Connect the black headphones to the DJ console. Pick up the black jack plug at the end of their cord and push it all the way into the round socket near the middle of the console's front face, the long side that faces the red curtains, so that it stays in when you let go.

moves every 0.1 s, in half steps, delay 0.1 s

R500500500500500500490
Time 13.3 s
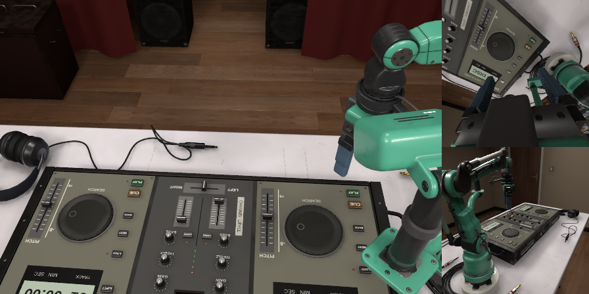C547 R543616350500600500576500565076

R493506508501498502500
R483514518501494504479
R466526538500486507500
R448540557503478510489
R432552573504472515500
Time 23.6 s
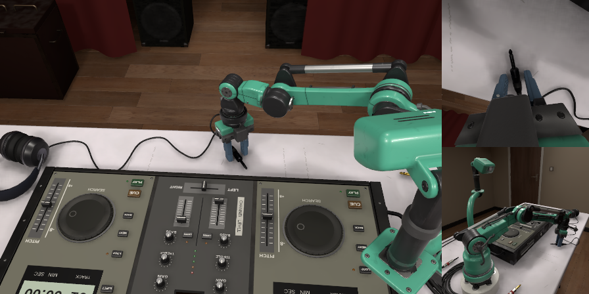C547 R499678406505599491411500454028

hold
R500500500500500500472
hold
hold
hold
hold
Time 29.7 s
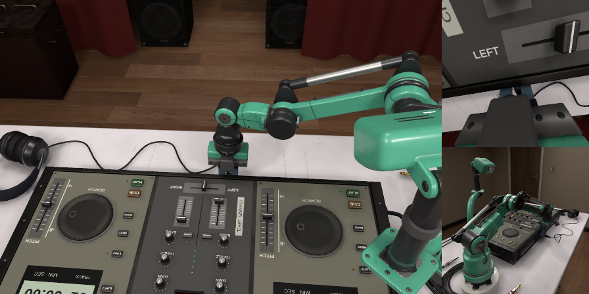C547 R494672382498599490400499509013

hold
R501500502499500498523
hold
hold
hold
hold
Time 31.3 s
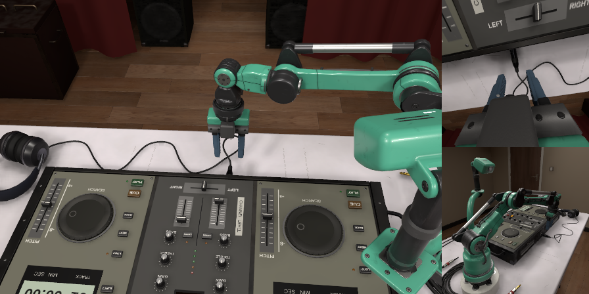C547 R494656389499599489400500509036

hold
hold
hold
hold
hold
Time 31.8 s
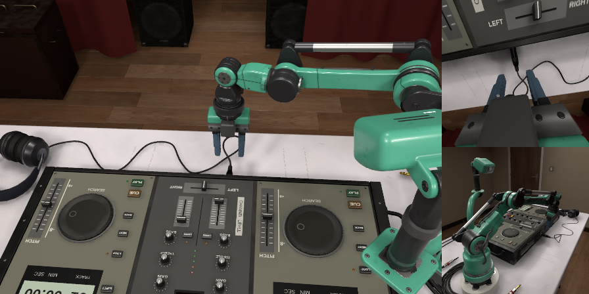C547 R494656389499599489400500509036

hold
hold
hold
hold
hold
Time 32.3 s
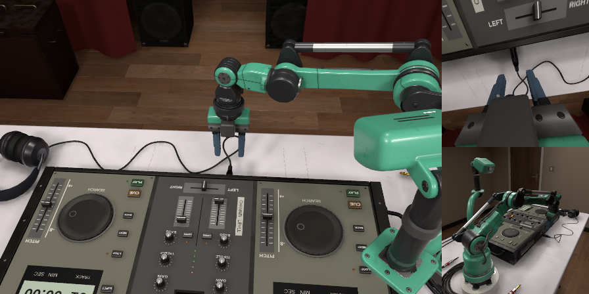C547 R494656389499599489400500509036

done
